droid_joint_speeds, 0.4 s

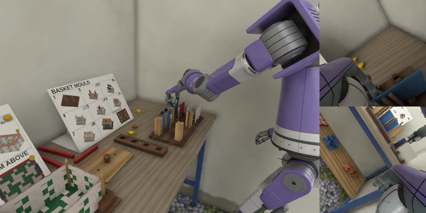R joints -54 19 -4 118 7 -1 -28, 96 -201 769, 31 -18 -93, 80 58 15, 96, tips 15 -12 123, 21 106 124, 4 106 125, -13 107 122. L joints 61 -1 -47 55 -1 -75 66, 611 31 888, 0 0 -100, -91 -41 0, 3, tips 15 -36 124, 24 -54 125, 6 -54 125, -10 -40 65. Torso joints 516. Base. Camera -193 823 1303, 71 -61 -36, -64 -77 4

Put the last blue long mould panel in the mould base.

[0.00, 0.00, 0.00, 0.00, 0.00, 0.00, 0.00, 0.00, 0.000, 0.000, 0.000, 0.000, 0.000, 0.000, 0.000, 0.000, 0.000, 0.000, 0.000, 0.000, 0.02, 0.03, 0.03, 0.15, 0.03, -0.14, -0.06, 1.00, 0.000, -0.007, -0.002, -0.002, 0.005, -0.002, 0.000, 0.006, -0.002, 0.000, 0.000, -0.007, 0.000, 0.000, 0.000, 0.000]
